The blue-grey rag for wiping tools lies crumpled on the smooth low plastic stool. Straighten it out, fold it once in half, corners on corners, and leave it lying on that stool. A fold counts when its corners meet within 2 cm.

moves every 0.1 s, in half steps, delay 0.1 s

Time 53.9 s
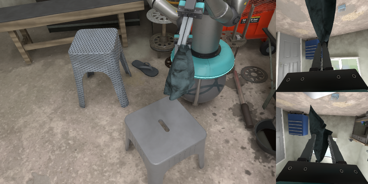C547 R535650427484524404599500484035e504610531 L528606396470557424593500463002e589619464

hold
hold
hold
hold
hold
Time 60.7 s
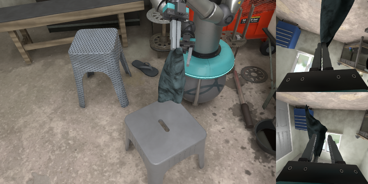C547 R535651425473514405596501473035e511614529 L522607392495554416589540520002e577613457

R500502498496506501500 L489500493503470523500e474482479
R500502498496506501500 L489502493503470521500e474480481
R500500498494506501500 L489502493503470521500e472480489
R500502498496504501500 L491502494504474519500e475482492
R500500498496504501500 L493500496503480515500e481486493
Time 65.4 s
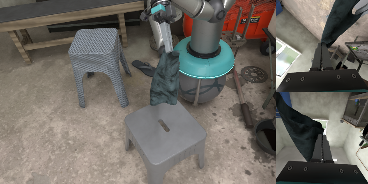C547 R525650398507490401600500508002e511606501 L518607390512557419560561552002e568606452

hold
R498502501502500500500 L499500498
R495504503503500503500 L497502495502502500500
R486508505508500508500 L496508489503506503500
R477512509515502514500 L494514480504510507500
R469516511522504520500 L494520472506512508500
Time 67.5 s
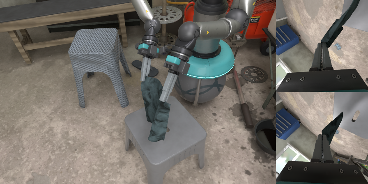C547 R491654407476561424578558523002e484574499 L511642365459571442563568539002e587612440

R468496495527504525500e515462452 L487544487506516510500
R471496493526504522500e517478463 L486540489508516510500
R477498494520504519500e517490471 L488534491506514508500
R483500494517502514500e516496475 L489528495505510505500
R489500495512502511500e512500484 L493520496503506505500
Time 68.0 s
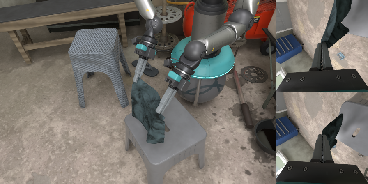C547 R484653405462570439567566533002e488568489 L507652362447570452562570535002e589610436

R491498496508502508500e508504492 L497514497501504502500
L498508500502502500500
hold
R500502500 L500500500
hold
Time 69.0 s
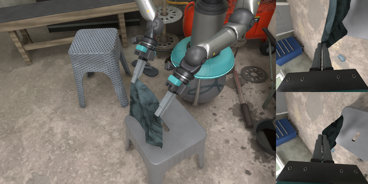C547 R483653405459571442566567535002e489568488 L507654361446570454562570534002e589609435

hold
hold
hold
hold
hold
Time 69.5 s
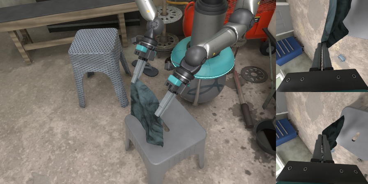C547 R483653405459571442566567535002e489568488 L507654361446570454562570534002e589609435

hold
hold
hold
hold
hold
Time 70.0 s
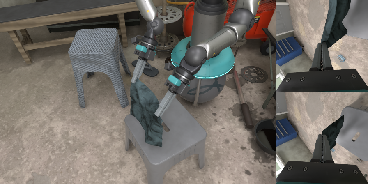C547 R483653405459571442566567535002e489568488 L507654362446570454562570534002e589609435

hold
hold
hold
hold
hold
R498504501 L498508500
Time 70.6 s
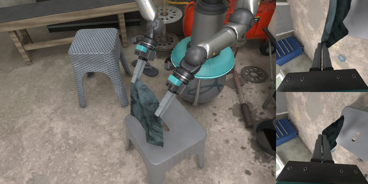C547 R483653405459571442566567535002e489568488 L507654362446570454562570534002e589609435

R497512503 L496518499498500500500
R495528505 L494534499
R499540506 L498550501498498500500
R515552516502500499500 L516562512500498498500
R534558529503500497500 L533566524
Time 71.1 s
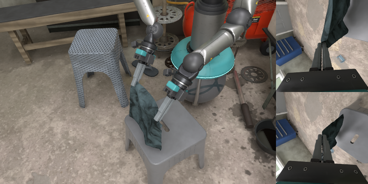C547 R484661407459571443566566536002e491574489 L507664362447571453563570534002e587609436

R549562536503500497500 L548566530501500496500
R557564536503500495500 L556564534501500494500
R562562535503500495500e524540502 L560560535501498494500
R564560536503500495500e527546506 L564560534501498494500
R564560536505500495500e529552515 L566558534501498494500
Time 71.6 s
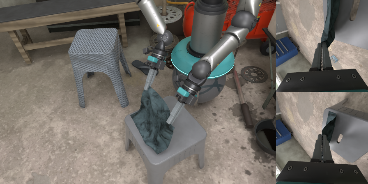C547 R499678416463575445569562537002e497586491 L522681371450574454565567536002e597616444

R564558536505500495500 L564554534501500494500
R562558535505500495500 L562556535503500495500
R560558533503502495500 L558554532503500497500e540506515
R558556532503502495500 L556554532503500497500e536504513
R556556532505500497500 L554554531503500495500e530504513
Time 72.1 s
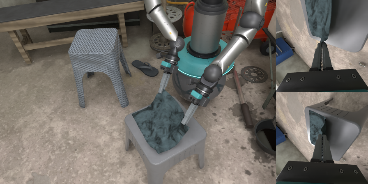C547 R515694425466578448572557539002e507599494 L538696380454576455568563537002e608619450

R556556532505500497500 L555552529503500495500
R557554530503500495500 L553550529503500497500
R551548528 L549548528501500496500
R544542525503500497500 L542540522501500496500
R533530518 L529528515501500496500
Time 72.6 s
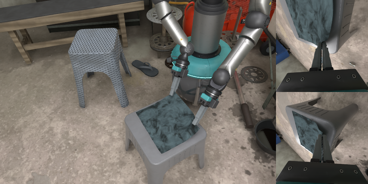C547 R529707433468581451574554540002e520608496 L551708387457579457570560538002e614620452

R518518510 L519518508
R509508504 L507508506
hold
L500500500
hold
L500498500
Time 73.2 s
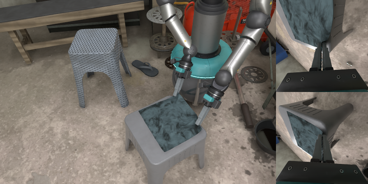C547 R532710434468581451574553541002e523609497 L554711389458580457571559539002e614620453

R500490500 L500490500
R500478500500500498500 L502478500502500499500
R500456502 L504458501503498495500
R503436503502500499500 L506438501502498492500
R505416503502500499500 L510420502500498492500
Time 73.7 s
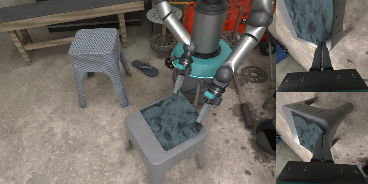C547 R532701434469582452575552541002e514606497 L555702389461582458573556540002e619620457

R507408504501500496500e440458494 L512412503502498492500e540496515
R507404504 L514406503502498490500
R509402504500498498500 L513406505502498490500
R511404507500498498500 L515408506502498490500
R511408507e467462492 L515410506502498490500
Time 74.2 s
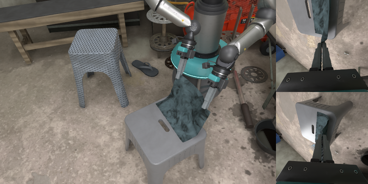C547 R534675436472583452576550542002e500595496 L558678390468585458576549542002e627619460

R511418505e476466488 L515418506500500490500
R509430504e482472490 L515430506502500490500
R507448504e487480493 L511446505
R506460501e491484494 L508458502501500496500
R504472501 L506472501501500496500
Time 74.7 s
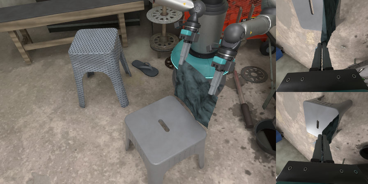C547 R536658437472583452576550542002e496588494 L562660392474588459579543543002e630618457

R502484500 L504484501
R502492500 L502494500
L500498500
R500500500
hold
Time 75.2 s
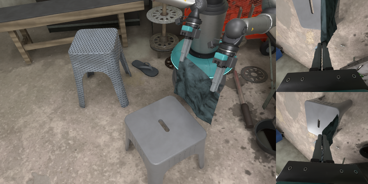C547 R537655437472583452576550541002e495587494 L562658392475588459579542543002e630618457

hold
hold
hold
hold
hold
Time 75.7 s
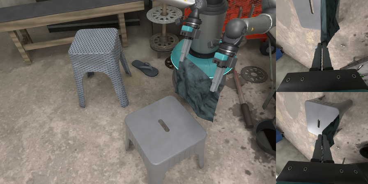C547 R537655437472583452576550541002e495587494 L562658392475588459579542543002e630618457

hold
hold
hold
hold
hold
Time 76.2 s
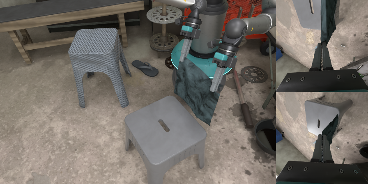C547 R537655437472583452576550541002e495587494 L562658392475588459579543543002e630618457

hold
hold
hold
hold
hold
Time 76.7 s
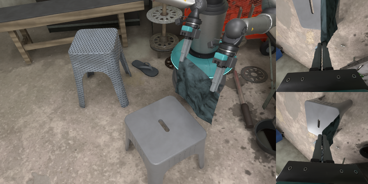C547 R537655437472583452576550541002e495587494 L562658392475588459579543543002e630618457

hold
hold
hold
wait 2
R503506503 L502506500
R507514504 L504514501
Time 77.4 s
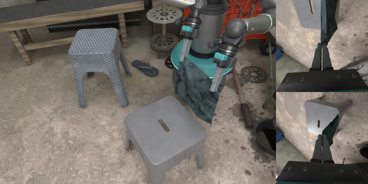C547 R537655437472583452576550541002e495588494 L562658392475588459579543543002e630618457

R509530504 L503528503498500501500
R504542501 L498540500497500503500
R480548489498500501500 L476546488497500503500
R456546475497500503500 L453544474497500505500
R436540466497498503500e488492507 L436536466499500506500e449506474
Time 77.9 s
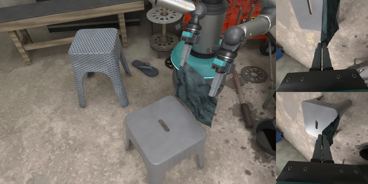C547 R535665436470582451575552541002e497592495 L559667390473587458579545542002e626619458

R429534463495498503500e484486507 L433530464498500508500e444504466
R427532460495498503500 L431530461498500508500
R431534461 L433532464499502506500
R436534464498500501500 L436532466499502506500
R440536467498500501500 L439536469499502506500
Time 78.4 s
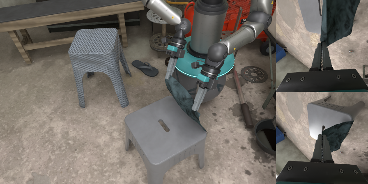C547 R516674426469580448574555540002e495590497 L541676380468584457576550541002e609619450

R445538471497498503500 L445538471499500506500
R449540472 L449538472499500504500
R458536476500500502500e520508486 L458534478499502504500
R465528482 L469528482
R477518486500500502500 L478520489500500502500
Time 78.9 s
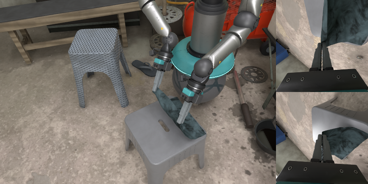C547 R503684418467578447572557539002e500593494 L528686373464582456574554540002e595615443

R487512493 L485512492
R497506497
R498502500
hold
hold
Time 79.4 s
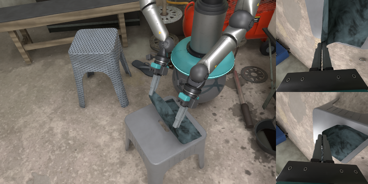C547 R500687417467578447572557539002e501594494 L526688372463582456574554540002e592614442

hold
R505504503 L504504501
R511512507 L509510504500500498500
R522522511500500502500 L519518508501498494500
R529532517499500504500 L526526510500498492500
R538538521499502504500 L532532514500498490500
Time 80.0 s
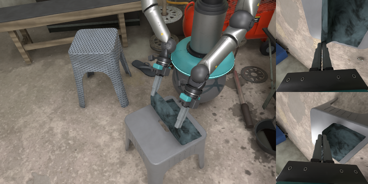C547 R504691419466577447571558539002e504597495 L529692373467583456575552541002e593615443

R542542522499502504500 L538534515501496488500
R544542523499500504500 L536532515503496488500
R540540522499500504500 L534530514503498488500
R536536521 L530528513501498488500
R535532518501502502500e542518497 L528526513501498488500
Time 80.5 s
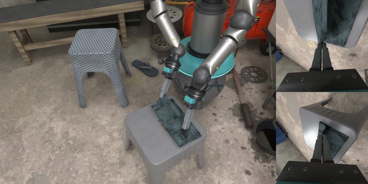C547 R515702425463576446570561538002e516606496 L538700377477587456579543543002e594616445

R533530516501502504500 L526522510501498488500
R532528514 L527522508502498490500
R525524514500500502500 L521518507502500492500
R520520511500500502500 L517514506502500492500
R517514508 L512508503
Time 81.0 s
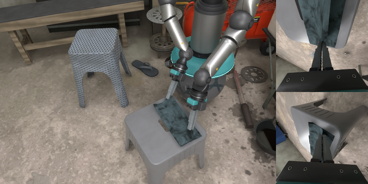C547 R523709429461575447569563537002e527610496 L544705379485589458582535545002e594616445

R509508506 L508506502499498496500
R503504503
L500500500500500500500
hold
hold
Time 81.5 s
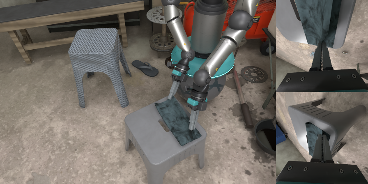C547 R524710429461575447568563537002e529611497 L545706380486589457582534545002e593616446

L500500500500500500522
hold
hold
hold
hold
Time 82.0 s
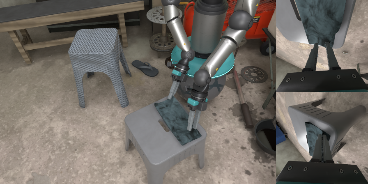C547 R524710429460575447568563537002e529611497 L545706380486589457582534545024e593616446

hold
L500498500
L501490504
L504478509500500500503
L507458516e540514522
L508446520e547514526
L506452518
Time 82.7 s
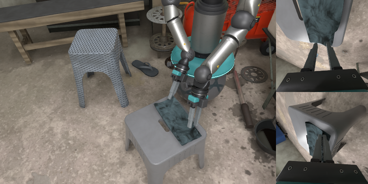C547 R524710429460575447568563537002e529611497 L546699382486589457583534545027e601618450

L503468513
L503484507
hold
hold
hold
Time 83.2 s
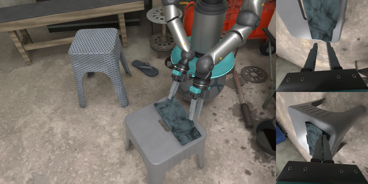C547 R524710429460575447568563537002e529611497 L547693385486589457583534545027e604619452

hold
hold
L499500498
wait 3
L500502500500502500500
L502502499499508498500
L505502497497516495500
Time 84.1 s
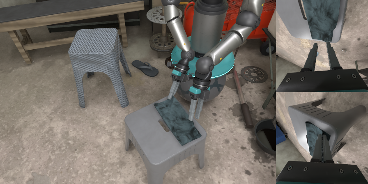C547 R524710429460575447568563537002e529611497 L547694384486589457584534543027e604619452

L505502495495522495500
L505504495496528493500
L508508494494530490500
L508514492494532492500
L511522490494532492497
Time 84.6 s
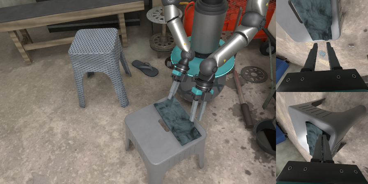C547 R524710429460575447568563537002e529611497 L549695383481588457594529519027e609618448

L511536488494532492500
L510550486496530493500
L508550483497518495500
L501542486499506498500
L495532488
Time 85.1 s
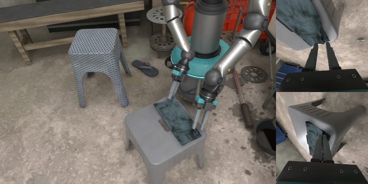C547 R524710429460575447568563537002e529611497 L551707379477588458597524498024e605616442

L493522488
L494514492500500500500
L497508497500500500488
L498504500
L496500499500500500476
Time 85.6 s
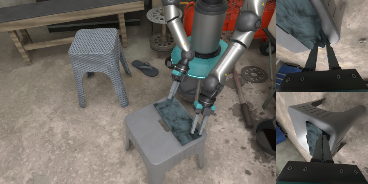C547 R524710429460575447568563537002e529611497 L550711377477588458597524498015e598614440

L496500499
hold
L498500501
hold
hold
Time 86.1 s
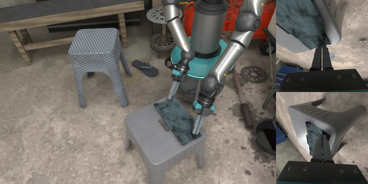C547 R524710429460575447568563537002e529611497 L549711377477588458597524498002e597614440

hold
hold
hold
L502500500
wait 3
L498500500501504496500
L496500501500508492500
L490502506499514485500
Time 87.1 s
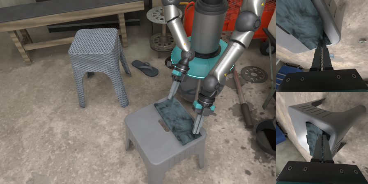C547 R524710429460575447568563537002e529611497 L549710377478588459597522496002e597614439

L486506509498520481500
L482504508496522483500
L479502511497522485500
L478502513498518491500
L479502511499514498500
